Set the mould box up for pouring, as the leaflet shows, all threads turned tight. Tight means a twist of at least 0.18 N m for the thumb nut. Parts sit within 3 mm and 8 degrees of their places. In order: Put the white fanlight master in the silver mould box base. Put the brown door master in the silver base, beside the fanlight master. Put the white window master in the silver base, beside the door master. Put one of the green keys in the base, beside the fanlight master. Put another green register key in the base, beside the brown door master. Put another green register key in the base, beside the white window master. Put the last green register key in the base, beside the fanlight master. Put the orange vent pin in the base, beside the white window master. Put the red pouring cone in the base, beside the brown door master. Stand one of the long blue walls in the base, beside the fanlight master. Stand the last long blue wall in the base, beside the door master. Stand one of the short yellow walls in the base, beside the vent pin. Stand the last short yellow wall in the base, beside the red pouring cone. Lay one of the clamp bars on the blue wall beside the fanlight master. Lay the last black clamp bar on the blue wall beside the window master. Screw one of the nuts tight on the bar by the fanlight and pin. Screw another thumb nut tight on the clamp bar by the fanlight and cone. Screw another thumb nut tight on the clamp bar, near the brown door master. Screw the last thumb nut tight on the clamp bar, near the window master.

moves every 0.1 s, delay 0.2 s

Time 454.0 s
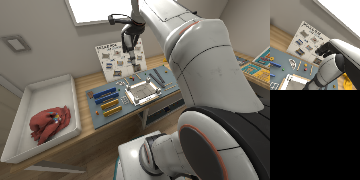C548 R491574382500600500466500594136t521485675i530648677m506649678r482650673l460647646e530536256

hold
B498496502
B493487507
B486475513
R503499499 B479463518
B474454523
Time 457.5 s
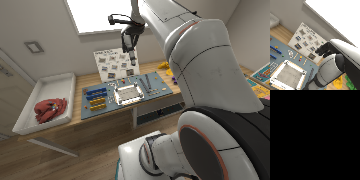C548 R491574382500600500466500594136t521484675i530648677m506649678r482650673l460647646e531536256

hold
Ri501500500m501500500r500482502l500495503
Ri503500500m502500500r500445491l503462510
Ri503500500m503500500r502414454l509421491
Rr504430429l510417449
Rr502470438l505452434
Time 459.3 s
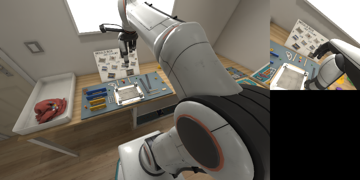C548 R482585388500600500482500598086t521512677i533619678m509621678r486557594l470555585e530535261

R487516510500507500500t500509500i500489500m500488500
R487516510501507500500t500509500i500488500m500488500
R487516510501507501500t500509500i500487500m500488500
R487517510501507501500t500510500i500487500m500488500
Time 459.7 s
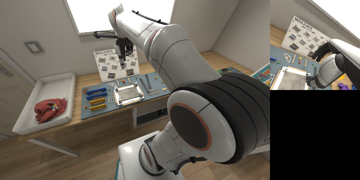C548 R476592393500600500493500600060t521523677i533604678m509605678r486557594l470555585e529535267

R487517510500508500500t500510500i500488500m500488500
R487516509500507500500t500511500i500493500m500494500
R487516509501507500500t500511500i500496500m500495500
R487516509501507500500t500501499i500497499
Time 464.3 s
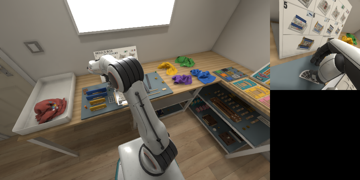C548 R445661415500600500550500586024t521544676i534589678m509589678r486557594l470555585e493554312

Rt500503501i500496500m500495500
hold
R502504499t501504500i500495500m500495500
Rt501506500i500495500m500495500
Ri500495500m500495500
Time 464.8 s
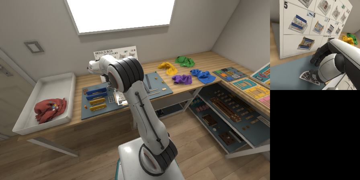C548 R445661415499600500550500586018t521545677i534585678m509585678r486557594l470555585e493553312

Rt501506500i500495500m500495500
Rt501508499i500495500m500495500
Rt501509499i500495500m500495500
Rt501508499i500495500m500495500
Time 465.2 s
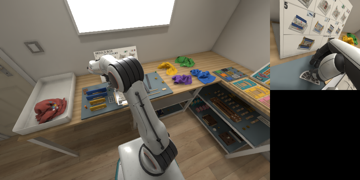C548 R445660415499600500550501586011t521547678i534580678m509579678r486557594l470555585e493553312

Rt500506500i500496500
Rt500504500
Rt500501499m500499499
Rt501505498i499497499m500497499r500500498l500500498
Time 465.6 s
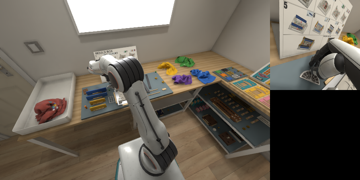C548 R445661415499600500550500586000t521557677i534574678m509574678r486557594l470555585e493553312

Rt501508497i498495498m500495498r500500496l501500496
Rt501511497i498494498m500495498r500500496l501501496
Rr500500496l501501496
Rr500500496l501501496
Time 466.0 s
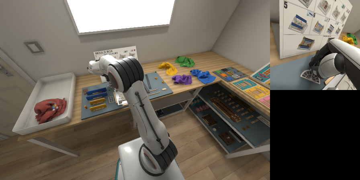C548 R445661415500600500550500586000t521559676i533572678m509572678r486557591l470555582e493554312

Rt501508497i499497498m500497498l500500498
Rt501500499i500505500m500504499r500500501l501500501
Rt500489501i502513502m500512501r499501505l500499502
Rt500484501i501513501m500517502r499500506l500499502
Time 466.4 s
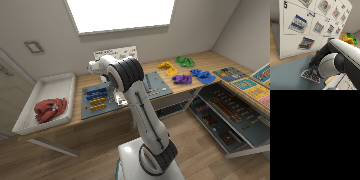C548 R445661415500600500550500586000t521560676i533573678m509572677r486557587l470556578e493554312

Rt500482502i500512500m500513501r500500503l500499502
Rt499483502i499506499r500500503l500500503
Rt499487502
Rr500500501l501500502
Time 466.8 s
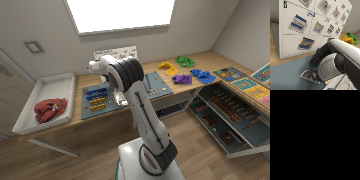C548 R445661415500600500550500586021t522546676i534588678m509589678r486557593l470555582e493554312

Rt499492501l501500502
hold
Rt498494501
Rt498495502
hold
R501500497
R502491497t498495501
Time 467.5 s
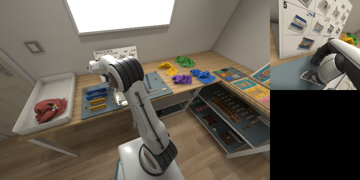C548 R445661415499600500550500586026t522542677i533589678m509590678r486557594l470555585e493554312

R501481495t498497501
R501471491500501500500t500503500
R500474487500502500500t501505499
R500487485500502500500t501505499
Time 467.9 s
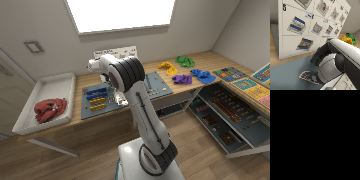C548 R445655414500600500551500586030t520538678i533589678m509590678r486557594l470555585e495551309

R501499487500502500500
R501502492
R501499497
hold
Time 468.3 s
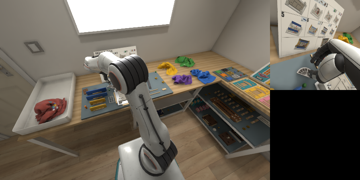C548 R445651408500600501553500585025t521543677i533589678m509590678r486557594l470555585e496549306

hold
R501506499
R501513498499500500500
R501518498
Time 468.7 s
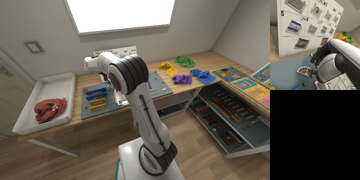C548 R445651408500600500553500585025t521543677i533589678m509590678r486557594l470555585e496549306

R501519499500500500500
R501517499
R501513500
R501505500
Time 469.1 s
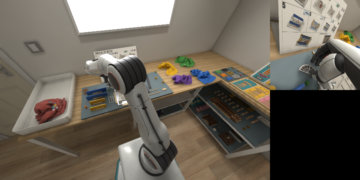C548 R445659408500600499553501585025t521543677i533589678m509590678r486557594l470555585e494551308

R502501499
Rt500503500i500497500m500497500
Rt500505500i500495500m500495500
Rt500505500i500495500m500495500
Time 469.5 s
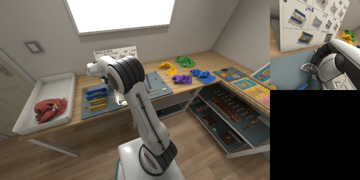C548 R445662408500600499553501585024t521543677i533589678m509590678r486557594l470555585e494551308

Rt500506500i500495500m500500499
Rt500507499i500495500
Rt500507500i500495500
Rt500506499i500494499
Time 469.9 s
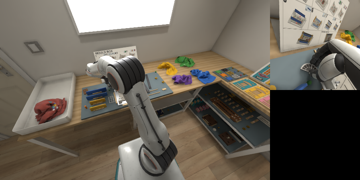C548 R445661408500600499553501585016t521548677i534583678m509587678r486557594l470555585e494551308

Rt500501500i500494500
Rt501504499i500499500
R501502499t501508498i499497499m500499500r500500498l500500499
Rt501513496i499496498m500497499r500500496l501500496
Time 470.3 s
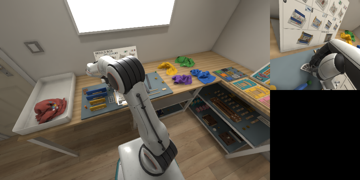C548 R445661408500600500553500585012t521549678i534578679m509588677r486557594l470555585e494551308

Rt502515496i499494498m500496499r500500496
Rr500500496l501501496
Rr500500496l501501496
Rr500500496
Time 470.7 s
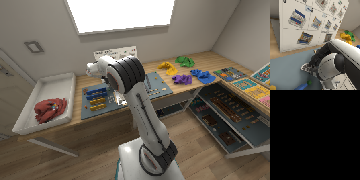C548 R445661408500600500553500585011t521550677i534579679m509587677r486557590l470555581e494551308

Rr500501496l500501497
Rr500501496l500501497
R501500499
R501491499r499501496l500501497
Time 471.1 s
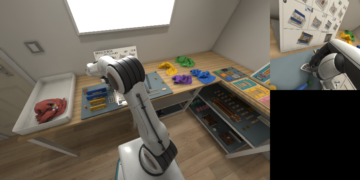C548 R445661408500600500553500585011t521551677i534579679m509587678r486557584l470557576e494551308

R501479499
R502469499
R503468499500499500500t502511496r500502498l500501499
R506469498500497500500
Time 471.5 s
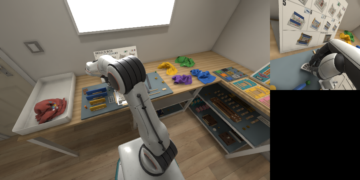C548 R445655408500600500553500585008t520554677i535582679m509584676r486558581l469558573e495549306

R512471495500494500500
R522475491500488500500r499502499
R532480488500483500500
R543488484500477500500
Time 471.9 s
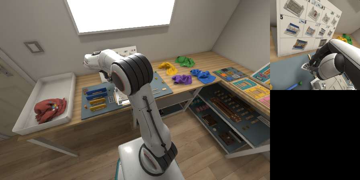C548 R450642406500600500544500590007t520554676i535582680m509584676r486560580l469559572e503544299

R550495481500473501500
R548499481500474501500
R540501483500478501500
R535505485500481500500
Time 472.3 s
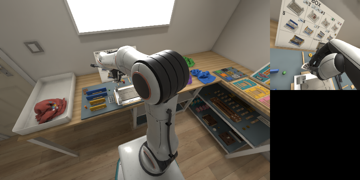C548 R469639399500600500508500600007t520555676i535582680m509584676r485561579l469559572e520536283

R531518488500484500500
R525530491500487500500
R514532495499492500500
R505525498
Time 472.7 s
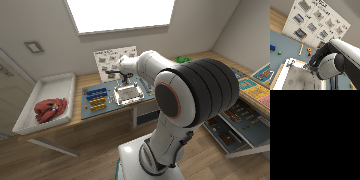C548 R482647394499600501483499599007t520555676i535582680m509584676r485561579l469559572e525535276

R501515499500500500500
hold
hold
hold
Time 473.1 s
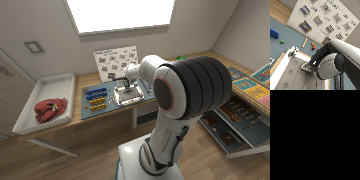C548 R483654393499600500481500598007t520555676i535582680m509584676r485561579l469559572e524535279

R500500498501500500500
R499502497
R499504496502499500500
R499505497502499500500
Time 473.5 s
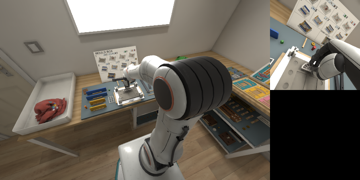C548 R483654393499600501481499598007t520555676i535582680m509584676r485561579l469559572e524535278

R500505498
R500503499
hold
hold
